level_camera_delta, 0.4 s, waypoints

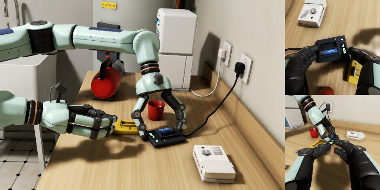R -75 376 703, 90 25 35, 36 0 -93, 8, tips 0 -16 177, 15 14 178, -15 15 178. L 87 432 773, 24 83 -51, -95 8 -32, 94, tips 0 60 177, 15 -51 178, -15 -61 178. Camera 460, 2 38 92, 100 -6 0

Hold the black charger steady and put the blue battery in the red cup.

R500500500500500500499t500500500i500500500m500500500 L494500496500500500486t500484499i500512499m500515500
